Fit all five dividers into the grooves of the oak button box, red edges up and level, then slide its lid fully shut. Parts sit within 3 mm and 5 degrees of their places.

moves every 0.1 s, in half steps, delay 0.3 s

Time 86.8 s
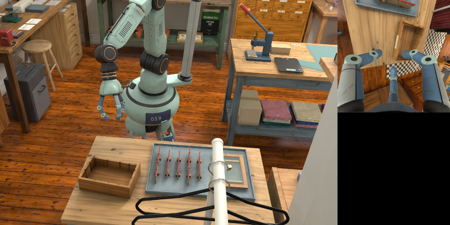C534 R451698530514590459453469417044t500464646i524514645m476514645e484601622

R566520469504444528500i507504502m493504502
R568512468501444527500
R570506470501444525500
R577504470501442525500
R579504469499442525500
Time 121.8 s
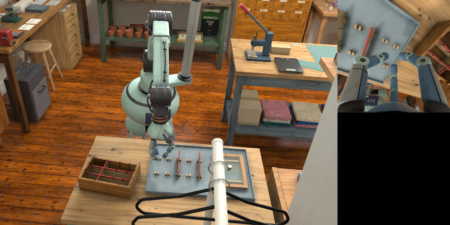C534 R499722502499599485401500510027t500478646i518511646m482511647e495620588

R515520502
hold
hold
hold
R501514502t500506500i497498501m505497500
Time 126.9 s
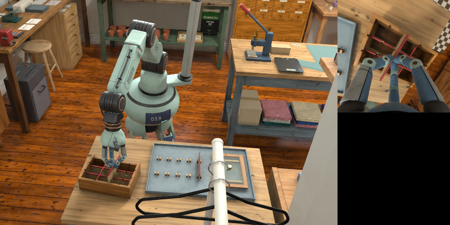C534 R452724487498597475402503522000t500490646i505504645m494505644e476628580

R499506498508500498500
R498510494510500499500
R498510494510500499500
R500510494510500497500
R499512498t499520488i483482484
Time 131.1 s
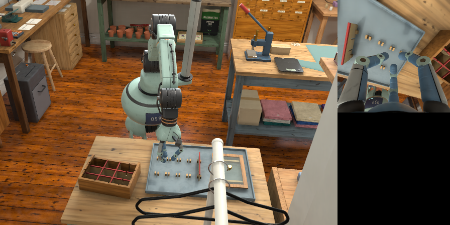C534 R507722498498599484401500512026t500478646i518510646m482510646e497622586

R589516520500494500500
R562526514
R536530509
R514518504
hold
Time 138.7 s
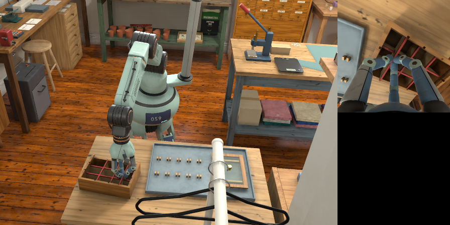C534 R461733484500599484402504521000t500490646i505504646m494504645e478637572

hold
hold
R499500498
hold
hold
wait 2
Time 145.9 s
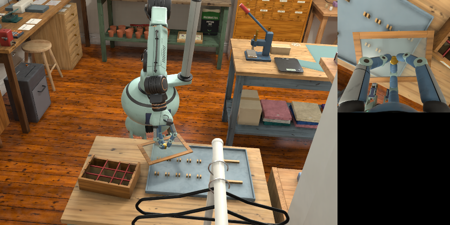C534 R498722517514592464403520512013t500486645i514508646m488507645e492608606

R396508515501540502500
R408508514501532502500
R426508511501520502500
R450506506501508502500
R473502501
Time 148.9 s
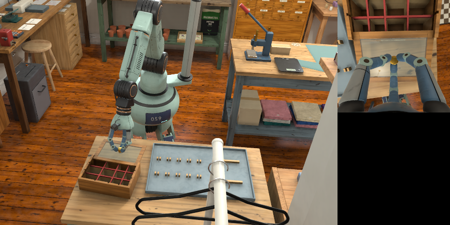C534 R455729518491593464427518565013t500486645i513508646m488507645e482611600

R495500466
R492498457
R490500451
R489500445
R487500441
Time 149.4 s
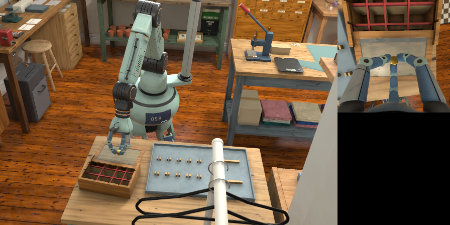C534 R454729513490593465427517566013t500486645i513508646m488507645e481613597

R488500443
R489500447
R491500453
R493500460
R496500470
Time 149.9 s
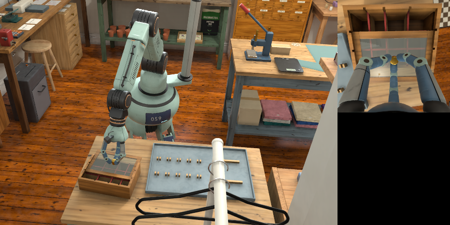C534 R451729498490593466427517566013t500486645i513508646m488507645e478620588

R496500480
R499500488
R498500494
hold
hold
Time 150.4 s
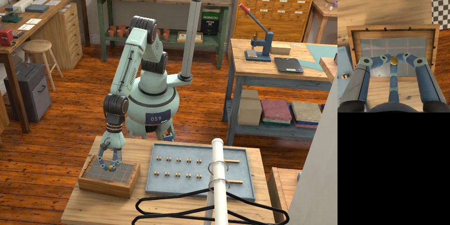C534 R449729490490593466427517566013t500486645i513508646m488507645e477625583

R499498498t500508496i487494493m512494493
Rt500501500i499500500m501500500
R500498500t500498500i502501500m498501500
R500496500t500496500i503502500m497502500
R500490500t500489500i509505499m491505500
R500482500t500477500i520511499m479512500
R500466500t500481501i517509500m482510501
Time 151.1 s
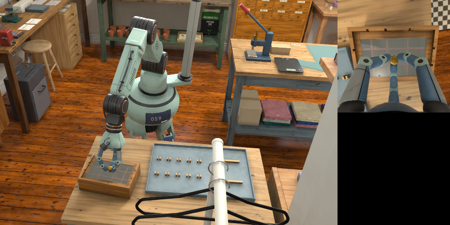C534 R449729489490593465427517566018t500484646i515509647m485509646e477625582

R501450502m488507501
R501432512
R504424522
R507426531t500499500
R508438537
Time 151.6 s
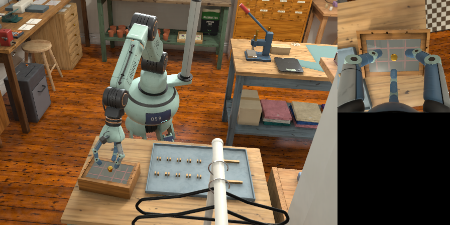C534 R449719490490593465427517566060t500462647i533519646m467519647e477623585

R507456533
R505468524
R501486512
R501496504
hold
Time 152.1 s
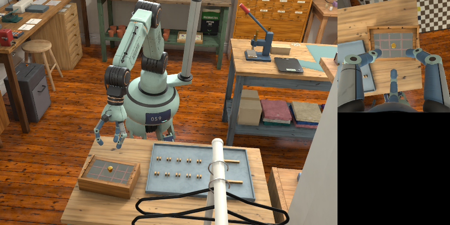C534 R451703498490593465427517566062t500461647i534519646m466520647e480613597

hold
hold
hold
hold
hold
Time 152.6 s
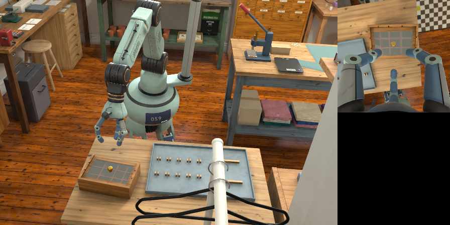C534 R451701499490593465427517566062t500461647i534519646m466520647e481612599

hold
hold
hold
hold
hold
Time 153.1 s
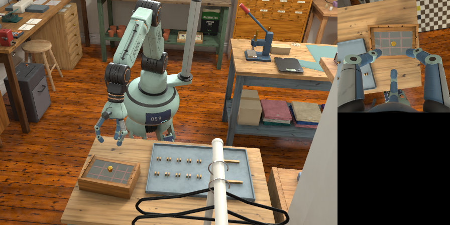C534 R451702499490593465427517566062t500461647i534519646m466520647e481612598

done
